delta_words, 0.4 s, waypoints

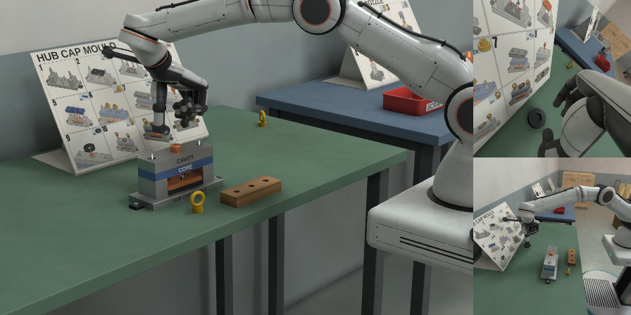R -152 539 1823, 1 100 0, 54 -1 84, 32, tips 23 30 158, 23 103 160, 9 62 105, -14 57 94, -30 56 84. Base. Camera 608, 0 32 95, 100 1 0

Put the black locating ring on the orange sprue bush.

R left 3 down 56 away 20 cw 10 close 1t500501500i500500499m500500500r500500500l500500499 B500500500
